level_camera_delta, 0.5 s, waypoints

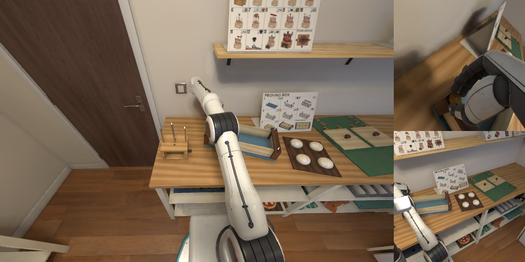R 120 603 793, 0 100 1, 98 0 22, 23, tips 20 44 176, 34 88 178, 8 89 178, -14 60 79, -31 60 72. Base. Head 0 44. Camera 1615, 0 70 72, 100 0 0

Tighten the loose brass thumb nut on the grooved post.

R501495498499425500506t501497500i499504500m500502500r500498508l501496508 B500500500
